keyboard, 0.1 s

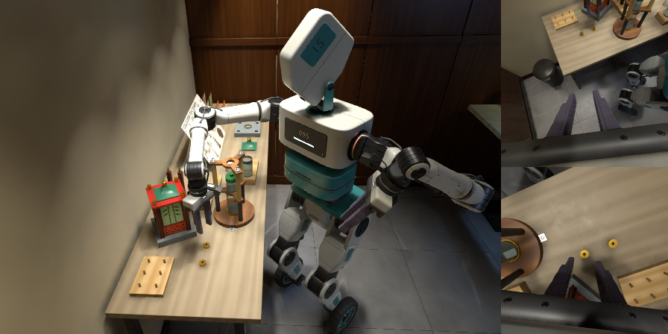R -205 941 995, 2 100 -1, -54 1 -84, 44. L 246 692 733, -47 87 16, 32 0 95, 36. Base. Camera 1060, -2 56 83, 100 3 0

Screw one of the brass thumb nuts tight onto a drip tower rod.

R> f15
